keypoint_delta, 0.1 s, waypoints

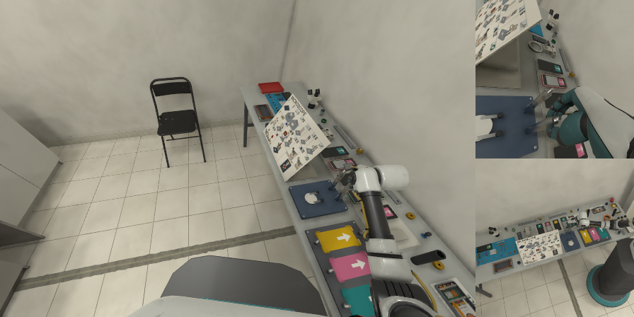R 473 617 389, -1 100 0, 43 0 90, 12, tips 14 35 124, 24 62 126, 6 63 125, -10 41 61, -21 39 55. Base. Camera 783, 0 76 65, 100 0 0

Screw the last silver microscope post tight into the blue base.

R499500501499499519505499483t502515495i498492497m500493497r500501498l500500498 B500500500
